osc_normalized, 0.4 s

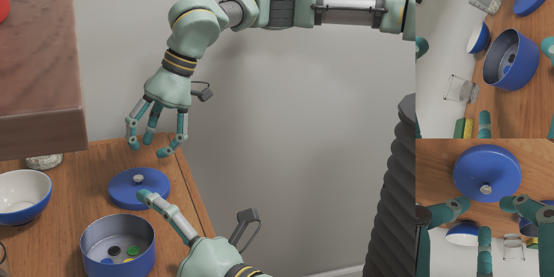R 675 -206 99, 41 11 -91, 10 98 16, 40, tips 0 -28 147, 25 14 146, -25 14 146. L 706 53 94, 54 -83 -16, -77 -40 -49, 136, tips 0 76 147, 66 -38 146, -66 -38 146. Camera 763 576 583, -22 -83 -52, -97 25 0

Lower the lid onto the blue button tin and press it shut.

[0.119, 0.038, -0.259, 0.000, 0.000, 0.000, 0.47, 0.000, 0.000, 0.000, 0.009, 0.003, 0.003, -0.009, 0.003, 0.003, 0.000, 0.000, 0.000, 0.000, 0.000, 0.000, -0.91, 0.000, 0.000, 0.000, 0.000, 0.000, 0.000, 0.000, 0.000, 0.000]
